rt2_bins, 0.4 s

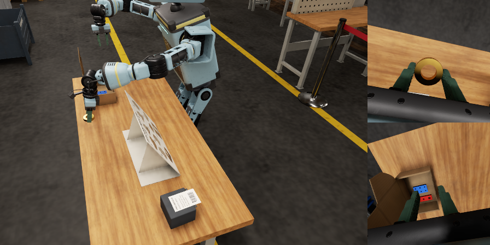R 485 -226 1092, -1 10 -99, -100 0 1, 38. L 648 392 974, 21 0 -98, 0 -100 0, 53. Base. Camera 594 1576 1810, -28 -73 -62, -94 34 3

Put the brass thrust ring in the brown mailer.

0 128 128 128 128 128 128 168 128 128 128 128 128 128 156 127 98 128
